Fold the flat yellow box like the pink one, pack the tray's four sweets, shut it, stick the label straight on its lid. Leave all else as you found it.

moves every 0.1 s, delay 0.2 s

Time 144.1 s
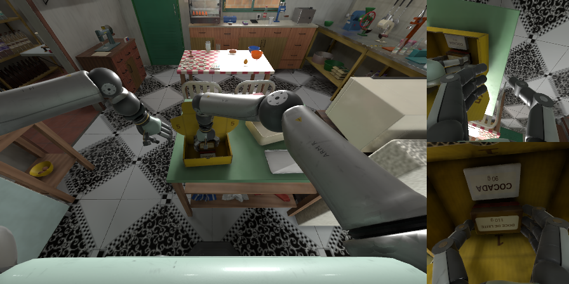C549 R486651378499599513400500491087t500446645i523551647m500551647r477551647e537552321 L438621360519596519403521492040t500530645i523472647m500472647r477473647e373543294 E500549

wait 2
Rt500506500i500496500m500498500r500497500
Rt500501500i500499500m500499500r500499500
Rt500499500i500501500m500501500r500501500
hold
Rt500499500i500501500m500501500r500501500
Ri500501500m500502500r500502500
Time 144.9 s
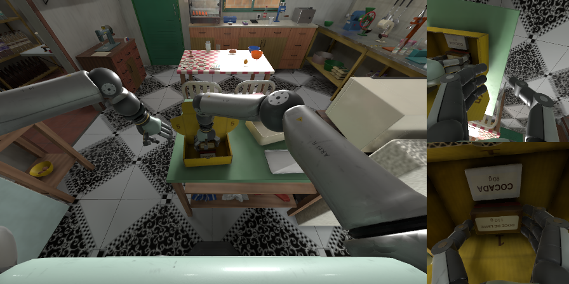C549 R486651378499599513400500491090t500444645i523552646m500552647r477552646e537551321 L438621360519596519403521492040t500530645i523472647m500472647r477473647e373543294 E500549

Rt500496500i500505500m500505500r500505500
Rt500493500i500507500m500507500r500507500
Rt500494500
Rt500497500
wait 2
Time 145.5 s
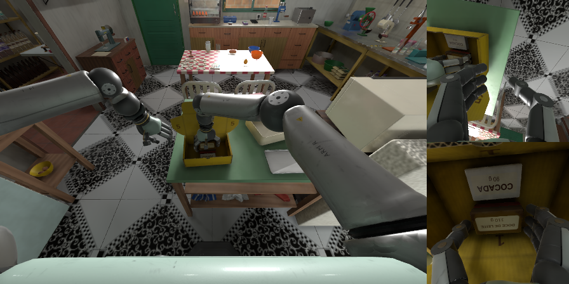C549 R486651378499599513400500491101t500439645i523558647m500558647r477558647e538551321 L438621360519596519403521492040t500530645i523472647m500472647r477473647e373543294 E500549

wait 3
R501498498
R501487498
R502466497
R509456496t500498500i500503500m500503500r500503500
R524464495499500500500t500496500i500505500m500505500r500505500
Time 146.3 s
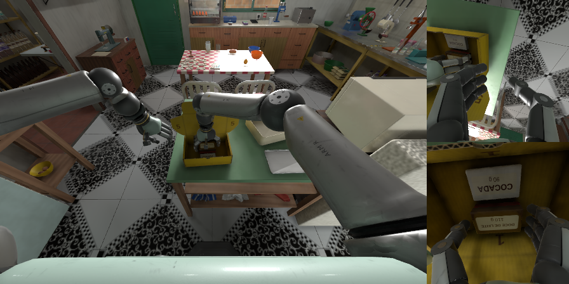C549 R486648378499599513400500491103t500438645i523559647m500559647r477559647e539547321 L438621360519596519403521492040t500530645i523472647m500472647r477473647e373543294 E500549

R539480495
R550492496
R556497496499501500500
R557499495
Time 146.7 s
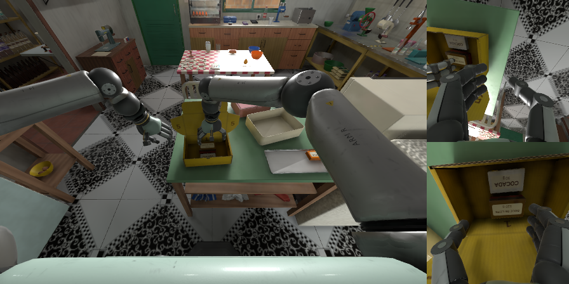C549 R498635377499599512400500491111t500435645i523563647m500564647r477563647e556540322 L438620360519596519403521492040t500530645i523472647m500472647r477473647e373544294 E500549

R557498495499500500500
R555498495498500500500
R555498496e536495490
R556499496
